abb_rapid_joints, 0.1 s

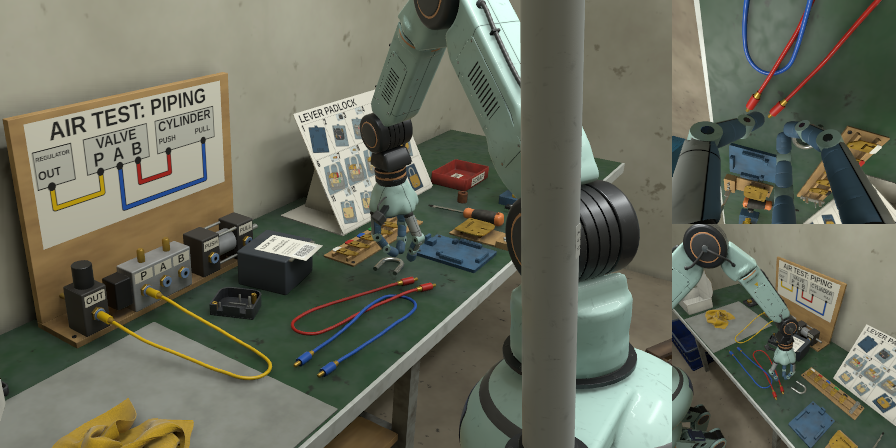R joints 31 33 106 -9 35 -8, 379 -287 79, -9 -13 -99, 96 -27 -5, 18, tips 0 -34 146, 7 4 146, -7 4 147. Torso joints 280. Base. Camera -247 815 676, 53 -75 -40, -81 -58 2
MoveAbsJ [31.0,32.9,105.9,-9.2,35.2,-7.9], vmax, fine, tool0;
g_MoveTo 17.8;
Set_thumb [0.0,-33.8,146.2];
Set_index [7.2,4.1,146.5];
Set_middle [-7.5,4.3,147.2];
Set_torso [279.7];
Set_base [0.0,0.0,0.0];

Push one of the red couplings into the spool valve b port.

MoveAbsJ [31.1,33.1,106.2,-9.7,34.6,-7.7], vmax, fine, tool0;
g_MoveTo 16.6;
Set_thumb [0.0,-34.0,146.2];
Set_index [7.2,3.7,146.9];
Set_middle [-6.8,3.6,147.1];
